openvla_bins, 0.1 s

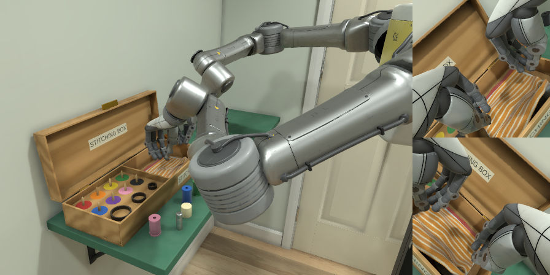R -75 8 997, -2 92 38, -98 -10 18, 0, tips 17 43 134, 25 59 135, 7 59 135, -11 58 132. L -123 50 893, -3 91 41, 75 29 -59, 1, tips 17 -42 135, 25 -60 135, 6 -59 135, -12 -60 131. Base. Camera 498, 3 -92 -39

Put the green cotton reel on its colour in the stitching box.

130 122 127 129 133 133 12 128 128 128 128 128 128 128 129 127 128 128 128 128 123 124 131 122 129 11 128 127 128 128 129 128 128 129 128 128 129 128 128 128 128
